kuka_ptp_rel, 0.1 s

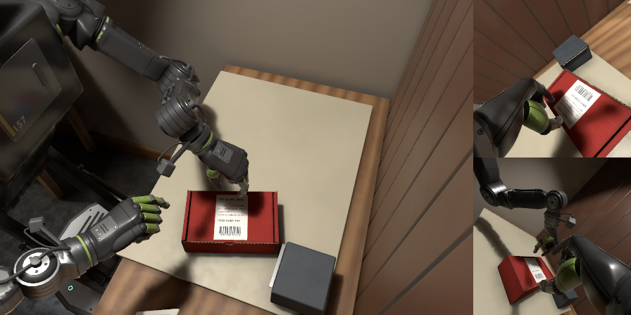R joints 87 71 -108 128 -11 2 81, 411 -105 202, 34 50 -79, 33 73 60, 40, tips 15 9 124, 15 84 126, 7 44 74, -10 40 66, -21 39 60. L joints 46 14 -47 106 15 -102 51, 509 48 138, 0 1 -100, -100 -3 0, 21, tips 15 -22 124, 15 -72 125, 7 -43 74, -10 -40 66, -22 -39 60. Torso joints 436. Base. Camera 710 -359 895, -23 53 -81, 93 36 -3

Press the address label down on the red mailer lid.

R: PTP_REL {A1 8.24, A2 -0.19, A3 -8.19, A4 0.11, A5 0.82, A6 1.49, A7 2.79}
L: PTP_REL {A1 1.06, A2 -0.18, A3 -2.50, A4 -1.89, A5 0.54, A6 1.69, A7 2.03}
